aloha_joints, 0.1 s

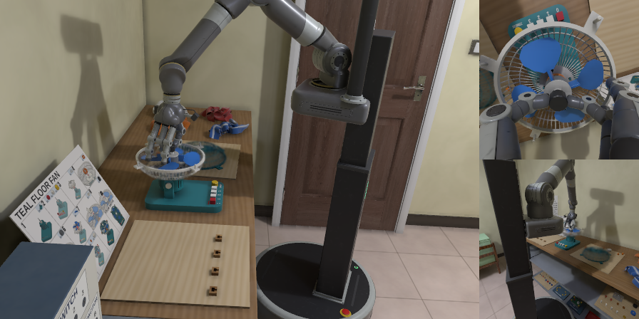R joints -37 49 8 89 -18 46 -56, 511 428 201, 0 6 -100, -1 100 6, 25, tips 0 -27 157, 30 95 177, 0 22 159, -30 94 176. Torso joints 910. Base. Camera -200 1603 805, 32 -85 -42, -92 -38 6
[-0.638, 0.853, 0.144, 1.558, -0.311, 0.809, -0.982, 0.16, 0.000, -0.027, 0.157, 0.030, 0.095, 0.177, 0.000, 0.022, 0.159, -0.030, 0.094, 0.176, 0.910, 0.000, 0.000, 0.000]

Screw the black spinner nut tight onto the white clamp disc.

[-0.736, 0.842, 0.019, 1.570, -0.196, 0.781, -0.566, 0.07, 0.000, -0.021, 0.155, 0.030, 0.094, 0.177, 0.000, 0.011, 0.155, -0.030, 0.094, 0.176, 0.910, 0.000, 0.000, 0.000]
